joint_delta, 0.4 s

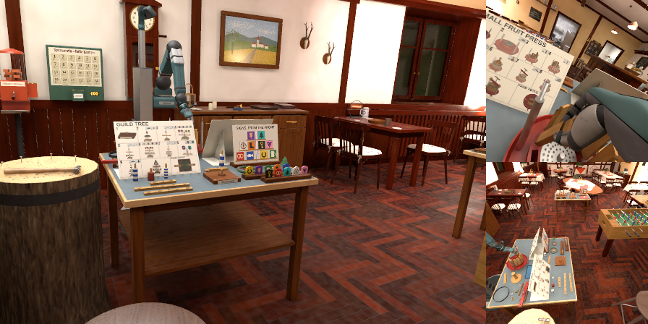R joints 87 39 125 -31 21, 114 -533 943, 23 -20 -95, -24 -96 15, 12, tips 15 28 124, 15 64 125, 7 45 63. Torso joints 724. Base. Camera -639 -2695 1311, 45 86 -25, 89 -45 5

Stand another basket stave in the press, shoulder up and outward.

R486513471533519488t501509498i502492498m500500500 B500500500
